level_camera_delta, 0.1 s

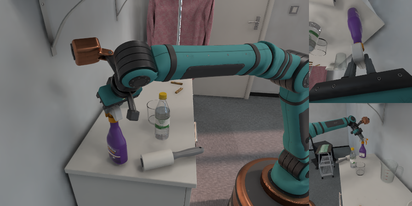R -131 333 542, -40 78 47, -76 0 -65, 24. Camera 1413, 0 51 86, 100 0 0

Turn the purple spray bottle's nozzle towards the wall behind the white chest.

R500492499500500500495
